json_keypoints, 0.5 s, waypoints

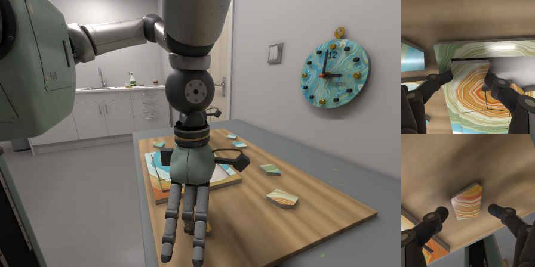R 358 -228 49, 0 -1 -100, -51 -86 1, 54, tips 0 -37 145, 23 101 131, 0 35 146, -23 101 131. L 482 104 48, 0 4 -100, -13 -99 -4, 42, tips 0 32 145, 23 -91 138, 0 -28 147, -23 -91 138. Base. Camera 268 -501 305, 34 89 -31, 93 -36 -2
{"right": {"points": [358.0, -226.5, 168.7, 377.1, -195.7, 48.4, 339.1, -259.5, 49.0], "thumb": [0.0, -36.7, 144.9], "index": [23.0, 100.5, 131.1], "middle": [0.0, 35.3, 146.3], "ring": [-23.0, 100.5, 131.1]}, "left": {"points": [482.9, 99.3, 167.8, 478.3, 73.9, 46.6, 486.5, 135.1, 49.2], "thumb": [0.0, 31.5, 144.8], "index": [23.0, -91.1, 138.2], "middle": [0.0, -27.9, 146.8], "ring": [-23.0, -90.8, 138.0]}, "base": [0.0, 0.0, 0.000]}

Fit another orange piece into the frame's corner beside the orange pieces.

{"right": {"points": [357.7, -227.3, 169.1, 377.1, -196.1, 48.9, 338.7, -260.5, 49.4], "thumb": [0.0, -37.0, 145.0], "index": [23.0, 103.1, 128.5], "ring": [-23.0, 103.1, 128.5]}, "left": {"points": [481.0, 90.2, 165.3, 478.6, 79.3, 43.5, 484.8, 126.0, 48.4], "thumb": [0.0, 29.1, 144.9], "index": [23.0, -91.0, 138.3], "middle": [0.0, -22.7, 145.3], "ring": [-23.0, -90.5, 138.2]}, "base": [-0.1, 0.5, 0.000]}
